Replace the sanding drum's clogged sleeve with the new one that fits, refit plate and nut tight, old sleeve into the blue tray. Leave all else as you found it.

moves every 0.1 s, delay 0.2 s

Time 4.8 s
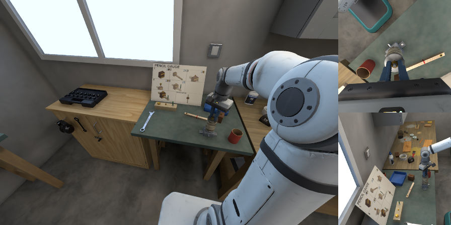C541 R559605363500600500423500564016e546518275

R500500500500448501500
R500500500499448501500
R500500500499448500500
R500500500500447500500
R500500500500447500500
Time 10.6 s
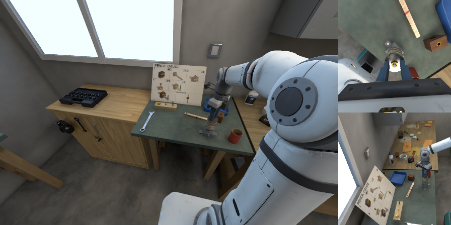C541 R559605363500600500577501564026e546518275

hold
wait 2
R500500500500477500500
R500500500500455500500
R500500500500447500500
R501500500500446500500
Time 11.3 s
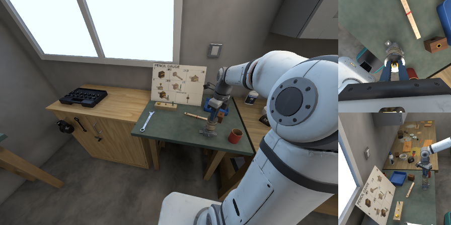C541 R559605363500600500560500580016e546518275

R501500500500446500500
R501500500500446501500
R501500500500446501500
R501500500500446500500
R501500501500446500500
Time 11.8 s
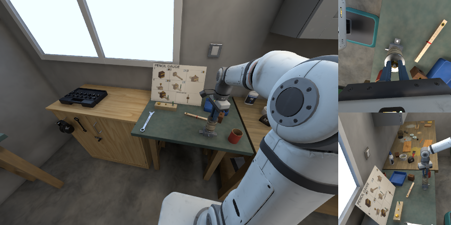C541 R559605363500600500474500597016e546518275

R500500501500446500500
R500500501500447500500
R500500501500446501500
R500500501500446501500
R500500501500446501500
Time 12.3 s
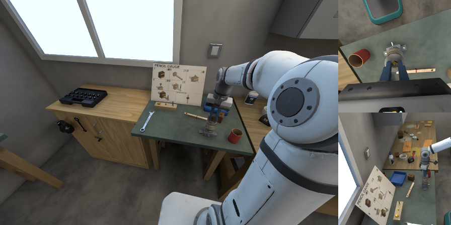C541 R559605362500600500402500521016e546518275

R500500501500446500500
R500500501500446501500
R499500501500446501500
R499500501500446501500
R499500501500446501500
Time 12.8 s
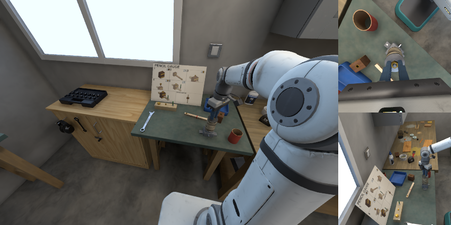C541 R559605363500600500424500435016e546518275

R499500501500446501500
R499500500500446501500
R499500500500446501500
R499500500500447501500
R499500500500447501500
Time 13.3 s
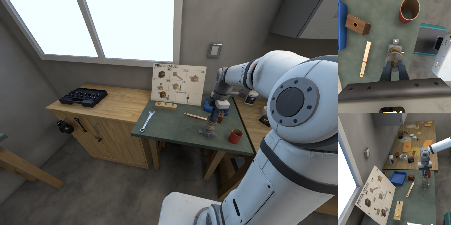C541 R559605363500600500514500401016e546518275

R499500500500446501500
R499500500500449500510
R499500500500468500500
hold
hold
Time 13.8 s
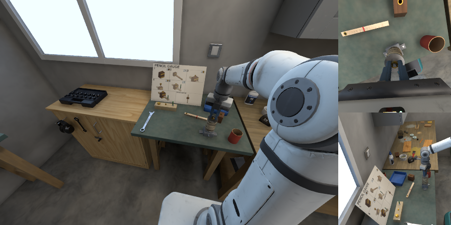C541 R559605363500600500593500462020e546518275

hold
R500499499500500500500
hold
hold
hold
